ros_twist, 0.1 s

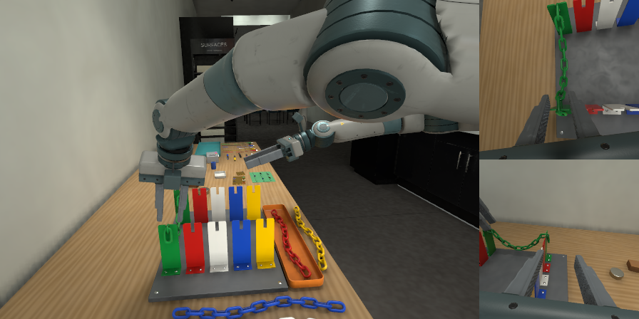R 935 64 195, 62 72 -32, 74 -67 -5, 56. L 886 393 149, 40 -9 -91, -56 -81 -17, 34. Camera 366 682 437, 68 -69 -27, -72 -70 -3

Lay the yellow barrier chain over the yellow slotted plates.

right_twist: {linear: {x: 0.000, y: 0.000, z: 0.000}, angular: {x: 0.00, y: 0.00, z: 0.00}}
right_gripper: {position: 0.056}
left_twist: {linear: {x: -0.055, y: -0.045, z: 0.072}, angular: {x: 0.10, y: -0.08, z: -0.39}}
left_gripper: {position: 0.034}
